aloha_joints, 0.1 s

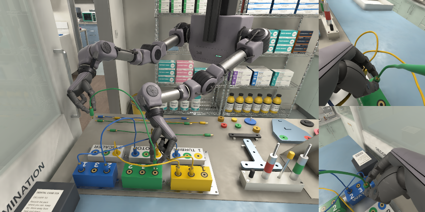R joints 74 -8 34 24 -65 32, 799 -57 222, 1 71 -70, 98 -14 -13, 1, tips 14 35 125, 21 57 126, 5 45 63, -12 43 56, -28 40 51. L joints 56 -19 35 -58 -84 148, 737 201 113, 69 16 -71, 38 -91 17, 0, tips 13 -35 124, 21 -57 125, 5 -45 63, -12 -43 56, -28 -40 51. Torso joints 543. Base. Camera 1047 487 537, -65 -58 -48, -67 74 1
[0.976, -0.324, 0.616, -1.011, -1.467, 2.587, 0.00, 0.013, -0.035, 0.124, 0.021, -0.057, 0.125, 0.005, -0.045, 0.063, -0.012, -0.043, 0.056, -0.028, -0.040, 0.051, 1.293, -0.140, 0.592, 0.427, -1.134, 0.554, 0.01, 0.014, 0.035, 0.125, 0.021, 0.057, 0.126, 0.005, 0.045, 0.063, -0.012, 0.043, 0.056, -0.028, 0.040, 0.051, 0.543, 0.000, 0.000, 0.000]

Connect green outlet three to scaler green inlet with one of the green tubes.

[0.981, -0.322, 0.591, -1.011, -1.456, 2.603, 0.00, 0.016, -0.045, 0.121, 0.020, -0.047, 0.122, 0.005, -0.045, 0.063, -0.012, -0.043, 0.056, -0.028, -0.040, 0.051, 1.292, -0.140, 0.595, 0.426, -1.135, 0.554, 0.00, 0.017, 0.045, 0.122, 0.020, 0.048, 0.122, 0.005, 0.044, 0.064, -0.012, 0.042, 0.056, -0.028, 0.040, 0.051, 0.543, 0.000, 0.000, 0.000]
